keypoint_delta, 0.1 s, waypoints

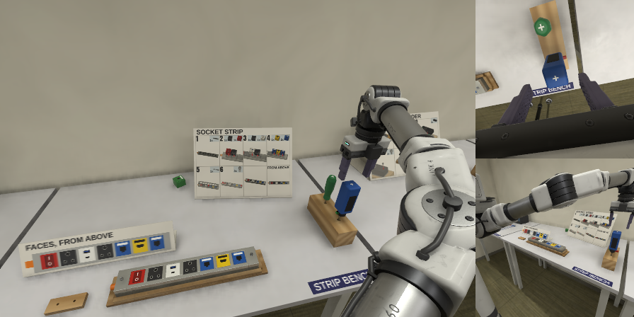R 348 383 530, -1 100 -1, 98 1 20, 72. Base. Camera 646, 0 53 85, 100 0 0

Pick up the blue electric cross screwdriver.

R502534497500500504500499503 B500500500
